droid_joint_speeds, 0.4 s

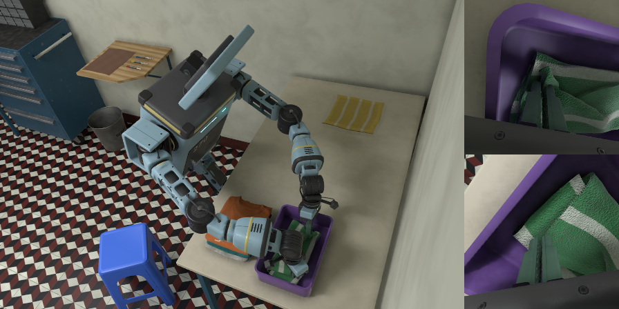R joints 103 23 -86 45 -95 80 -45, 662 -257 820, -1 5 -100, -92 40 2, 4. L joints 103 -2 -95 47 -89 60 56, 621 -64 809, 11 -31 -95, 14 -94 32, 5. Torso joints 416. Base. Camera 1015 -829 2118, -49 51 -70, 80 58 -13

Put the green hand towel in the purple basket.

[0.05, 0.05, -0.06, 0.15, -0.01, 0.03, 0.66, 0.84, 0.00, 0.00, 0.00, 0.00, 0.00, 0.00, 0.00, 0.95, 0.000, 0.000, 0.000, 0.000]
